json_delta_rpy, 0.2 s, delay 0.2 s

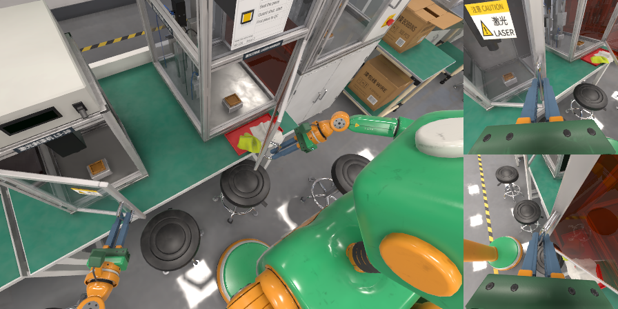R 356 -162 981, 25 61 -75, 93 -38 0, 10. L 412 345 988, 79 -49 -37, -52 -85 0, 10. Camera 176 216 1663, 33 -32 -89, -54 -84 10

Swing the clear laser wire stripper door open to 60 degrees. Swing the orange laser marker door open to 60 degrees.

{"right": {"position": {"x": -25.7, "y": -35.1, "z": -0.4}, "rotation": {"roll": 0.1, "pitch": 0.0, "yaw": 3.9}, "grip": 0.09}, "left": {"position": {"x": -14.3, "y": 22.9, "z": 1.2}, "rotation": {"roll": 0.2, "pitch": -0.4, "yaw": -1.5}, "grip": 0.09}}
